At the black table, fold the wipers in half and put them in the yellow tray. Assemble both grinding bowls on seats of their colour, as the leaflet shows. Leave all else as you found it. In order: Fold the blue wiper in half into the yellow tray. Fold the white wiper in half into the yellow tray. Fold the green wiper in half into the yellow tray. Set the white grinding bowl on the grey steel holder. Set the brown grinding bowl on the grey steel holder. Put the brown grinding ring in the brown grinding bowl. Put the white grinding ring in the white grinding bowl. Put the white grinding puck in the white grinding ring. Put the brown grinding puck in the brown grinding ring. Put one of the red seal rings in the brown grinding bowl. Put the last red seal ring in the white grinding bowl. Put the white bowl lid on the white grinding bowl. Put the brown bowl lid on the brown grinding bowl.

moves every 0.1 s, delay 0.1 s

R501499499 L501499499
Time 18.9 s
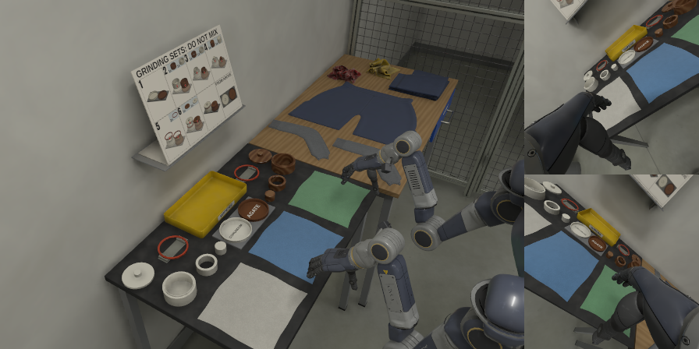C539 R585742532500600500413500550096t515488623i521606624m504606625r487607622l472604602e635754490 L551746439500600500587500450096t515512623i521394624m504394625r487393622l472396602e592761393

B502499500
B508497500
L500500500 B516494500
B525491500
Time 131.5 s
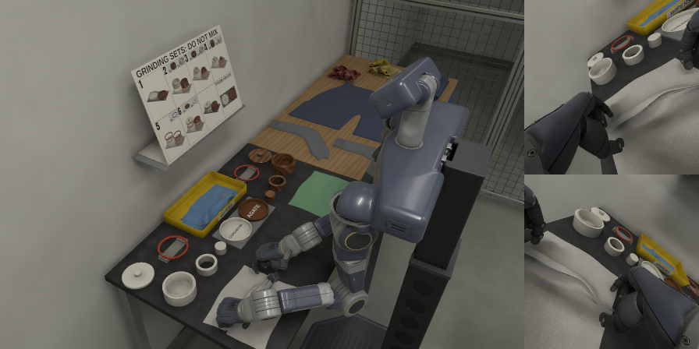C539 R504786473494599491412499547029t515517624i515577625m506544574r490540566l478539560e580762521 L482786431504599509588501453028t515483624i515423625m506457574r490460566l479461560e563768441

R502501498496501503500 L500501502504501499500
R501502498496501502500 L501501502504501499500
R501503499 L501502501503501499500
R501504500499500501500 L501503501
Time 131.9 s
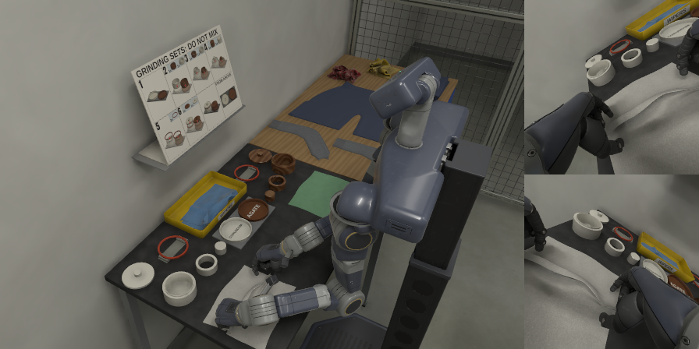C539 R504787472491599486413499549029t515517624i515577625m506544574r490540566l478539560e582763522 L481787432507599515587502451028t515483624i515423625m506457574r490460566l479461560e561768441

R501506500 L501505500
R502506500 L501506500
R502505500 L501505501
R501503500 L501503501
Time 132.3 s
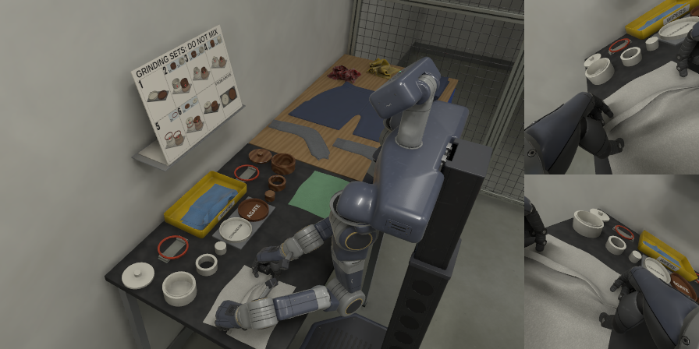C539 R504789472490598486412499548029t515517624i515577625m506544574r490540566l478539560e583763522 L481789432507598516587502451028t515483624i515423625m506457574r490460566l479461560e561768441

hold
L502500500
hold
L501499500
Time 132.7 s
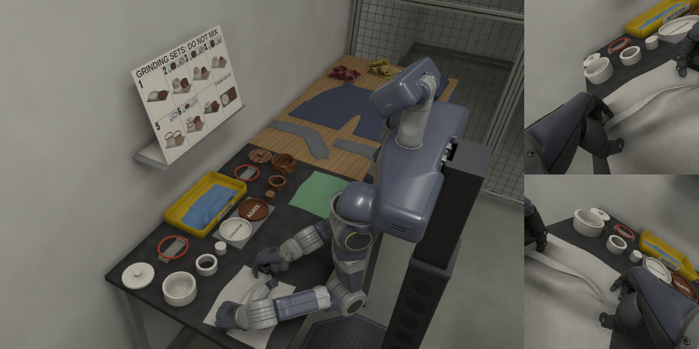C539 R504790472490598486412498548029t515517624i515577625m506544574r490540566l478539560e583764522 L481790432507599516587502451028t515483624i515423625m506457574r490460566l479461560e562768441

hold
R501501500 L501500500
L501501501
R501501500 L501502501
L502502501
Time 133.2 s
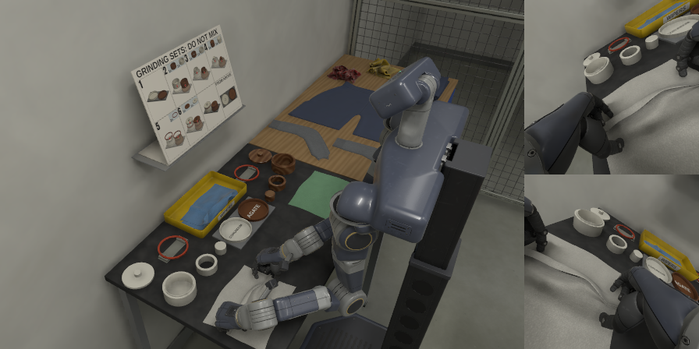C539 R504790472490598486412498548029t515517624i515577625m506544574r490540566l478539560e583764522 L481790432507599516587502451028t515483624i515423625m506457574r490460566l479461560e562768441

R501501500 L502502501
L501503501
R501501500 Lt500500501
Rt500500501 L501502500
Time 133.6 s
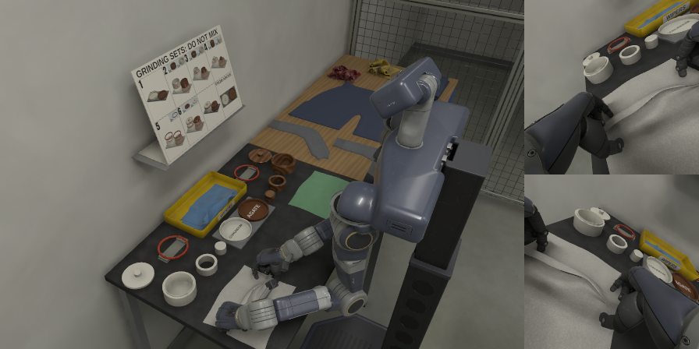C539 R504791472490598486412498548029t515517624i515577625m506544574r490540566l478539560e583763522 L481791432507599515587502451028t515483624i515423625m506457574r490460566l479461560e562768441

hold
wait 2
Rt500505500i500495500 Lt500495500i500505500
hold
Rt500506500i500495500 Lt500495500i500505500
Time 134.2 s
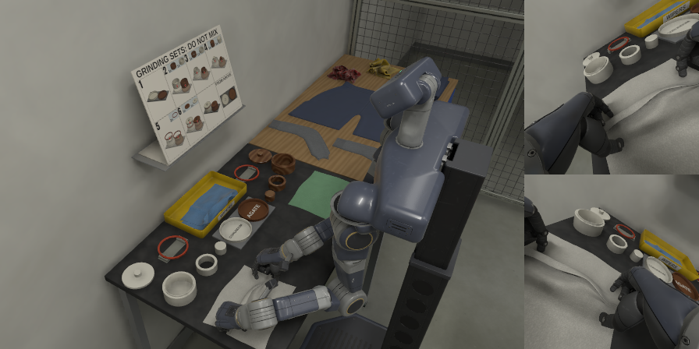C539 R504791472490598485412499548028t515517625i515576625m506544574r490540566l478539560e583763522 L481791432507599515587501451027t515483625i515425626m506457574r490460566l479461560e562768441

R500502501i500495500 L501502501t500494500i500505500
Rt500506499i500495500 Li500506500
Rt500502499i500495500 L500502501t500494500i500506500
Ri500495500 Lt500498500i500506500
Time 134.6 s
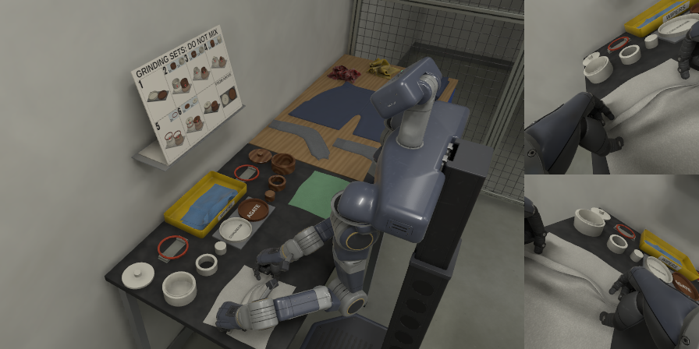C539 R504790471491598485412499548023t515519625i515569625m506544574r490540566l478539560e583763522 L482790432507599515587501451022t515481625i515431626m506457574r490460566l479461560e562768441

Ri500495500 Lt500498499i500506500
R500501501t500501500i500495500 Li500506500
Ri500495500 Li501506500
Ri500495500 Lt500498500i501507500
